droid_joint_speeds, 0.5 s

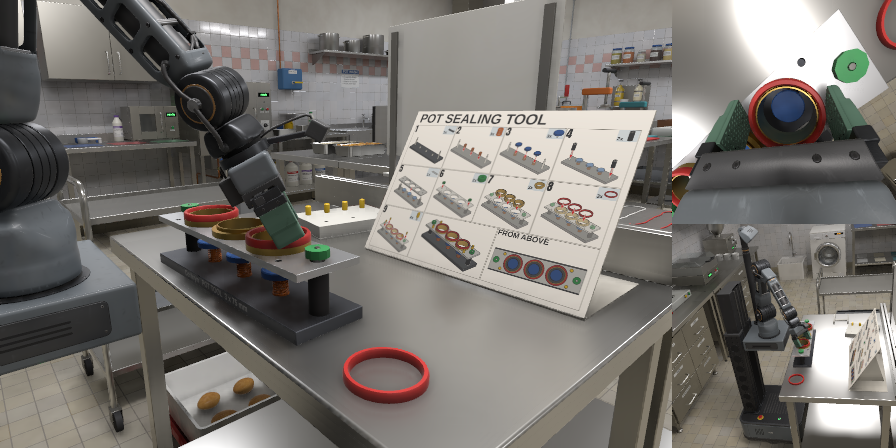R joints 42 1 138 19 16 -30, 346 -234 119, 38 -22 -90, -49 -87 1, 88. Torso joints 520. Base. Camera 23 -754 273, 60 76 -24, 78 -62 -1

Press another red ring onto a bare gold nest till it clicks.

[-0.01, -0.05, -0.01, -0.11, 0.05, 0.12, 0.17, 0.000, 0.000, 0.000, 0.000]
